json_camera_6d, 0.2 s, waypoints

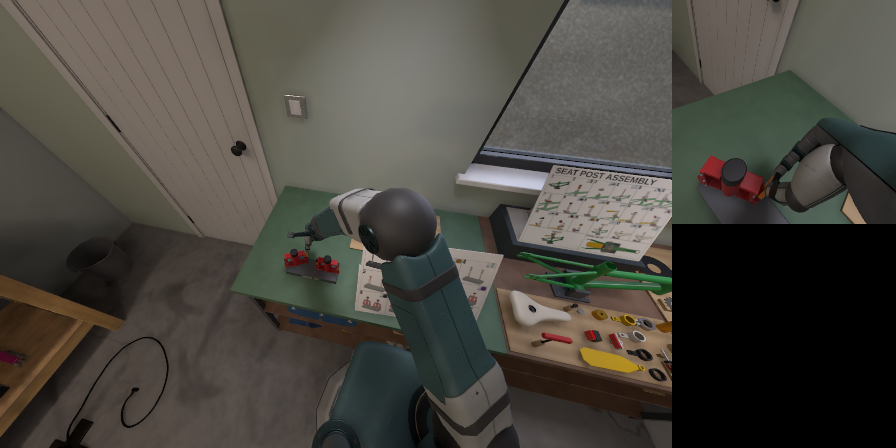R -109 84 846, -25 75 61, -7 -64 76, 2, tips 15 34 124, 16 58 126, 6 45 63. Base. Head 25 52. Camera 858, 0 -62 -79
{"arm": {"position": [-0.109, 0.084, 0.846], "rotation": [-0.967, -0.147, -0.207, -0.066, -0.642, 0.764], "gripper": 0.002, "thumb": [0.015, 0.034, 0.124], "index": [0.016, 0.058, 0.126], "middle": [0.006, 0.045, 0.063]}, "base": [0.000, 0.000, 0.000], "head": [0.436, 0.908]}

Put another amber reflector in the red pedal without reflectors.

{"arm": {"position": [-0.109, 0.089, 0.855], "rotation": [-0.969, -0.148, -0.200, -0.062, -0.636, 0.769], "gripper": 0.000, "thumb": [0.016, 0.045, 0.121], "index": [0.018, 0.047, 0.122], "middle": [0.006, 0.045, 0.062]}, "base": [0.000, 0.000, 0.000], "head": [0.435, 0.908]}
